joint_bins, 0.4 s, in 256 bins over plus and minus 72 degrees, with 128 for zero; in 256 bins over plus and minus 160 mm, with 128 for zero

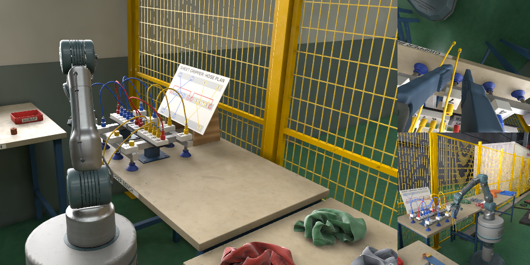R joints -83 20 105 -20 51 85, 164 517 953, 27 5 -96, -16 99 1, 24. Torso joints 83. Base. Camera -186 -1117 1599, 44 83 -34, 89 -45 4

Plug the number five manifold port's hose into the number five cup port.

127 137 139 131 110 131 68 128 128 128 128
